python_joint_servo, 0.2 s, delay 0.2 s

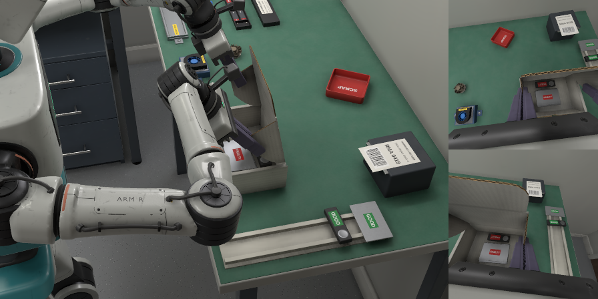R joints 82 18 -86 106 -135 96 93, 533 -36 129, 61 -7 -79, -14 -99 -1, 2. L joints 75 35 -63 103 -120 96 54, 559 155 162, 41 -4 -91, -7 -100 1, 2. Torso joints 385. Base. Camera 179 -897 1061, 22 67 -71, 95 -31 0
right.servo_j([1.426, 0.306, -1.498, 1.858, -2.354, 1.680, 1.622])
right.gripper.move(0.002)
left.servo_j([1.300, 0.618, -1.095, 1.794, -2.087, 1.677, 0.945])
left.gripper.move(0.002)
torso.move(0.385)
base.move(0.000, 0.000, 0.000)

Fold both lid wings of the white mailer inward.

right.servo_j([1.459, 0.267, -1.766, 1.992, -2.629, 1.711, 1.911])
right.gripper.move(0.000)
left.servo_j([1.154, 0.771, -1.152, 2.125, -2.400, 1.530, 1.132])
left.gripper.move(0.000)
